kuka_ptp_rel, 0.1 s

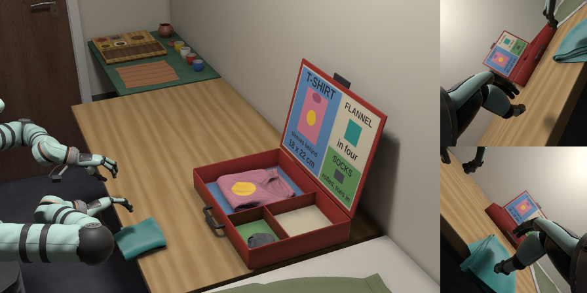R joints 98 53 -91 140 50 -122 146, 506 -74 861, 56 0 -83, 82 14 55, 70, tips 13 -2 104, 18 80 105, 3 81 105. L joints 60 60 -44 140 44 -96 88, 527 127 877, 50 0 -86, -81 34 -47, 22, tips 13 -22 104, 18 -57 106, 3 -57 105. Torso joints 123. Base. Camera 291 -1420 1882, 32 80 -51, 92 -38 -2

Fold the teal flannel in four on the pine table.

R: PTP_REL {A1 -3.36, A2 -2.00, A3 -1.05, A4 -0.54, A5 -3.92, A6 -4.06, A7 1.58}
R: GRIP(69.6)
L: PTP_REL {A1 -0.14, A2 -0.05, A3 -0.13, A4 -0.08, A5 -0.24, A6 0.14, A7 -0.03}
L: GRIP(22.4)
